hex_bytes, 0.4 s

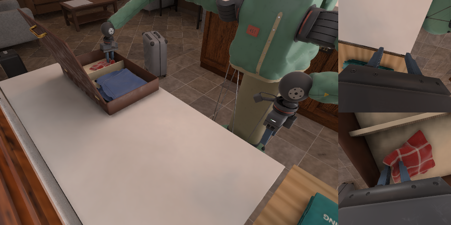R -403 691 1304, -9 99 -9, -70 -13 -71, 24. L 362 546 483, -5 100 -5, 73 7 68, 59. Base. Camera 736, 1 67 74, 100 -1 0

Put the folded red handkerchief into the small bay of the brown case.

80183867E891810800C8D80080080080080080077C800800800
